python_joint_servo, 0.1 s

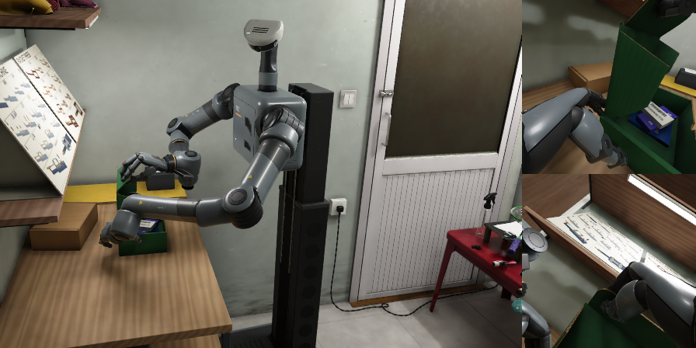R joints 42 47 -82 122 -47 -81 100, 517 -11 255, 82 7 -57, 57 7 82, 0, tips 17 39 123, 24 53 126, 6 52 124, -13 49 121. L joints 37 44 -51 89 102 -46 -3, 534 33 65, -44 -53 -73, -77 64 0, 78, tips 17 0 123, 28 -95 125, 6 -94 124, -17 -94 121. Torso joints 728. Base. Camera 639 1490 807, -34 -88 -34, -94 35 4
right.servo_j([0.734, 0.814, -1.435, 2.124, -0.820, -1.421, 1.750])
right.gripper.move(0.000)
right.move_thumb(0.017, 0.039, 0.123)
right.move_index(0.024, 0.053, 0.126)
right.move_middle(0.006, 0.052, 0.124)
right.move_ring(-0.013, 0.049, 0.121)
left.servo_j([0.647, 0.775, -0.892, 1.558, 1.786, -0.794, -0.048])
left.gripper.move(0.078)
left.move_thumb(0.017, 0.000, 0.123)
left.move_index(0.028, -0.095, 0.125)
left.move_middle(0.006, -0.094, 0.124)
left.move_ring(-0.017, -0.094, 0.121)
torso.move(0.728)
base.move(0.000, 0.000, 0.000)

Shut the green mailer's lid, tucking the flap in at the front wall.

right.servo_j([0.710, 0.791, -1.484, 2.037, -0.964, -1.430, 1.819])
right.move_thumb(0.018, 0.042, 0.122)
right.move_index(0.024, 0.050, 0.125)
right.move_middle(0.006, 0.051, 0.123)
right.move_ring(-0.013, 0.048, 0.120)
left.servo_j([0.651, 0.771, -0.891, 1.550, 1.788, -0.798, -0.051])
left.move_thumb(0.017, 0.001, 0.123)
left.move_index(0.028, -0.094, 0.124)
left.move_middle(0.006, -0.093, 0.124)
left.move_ring(-0.016, -0.094, 0.121)
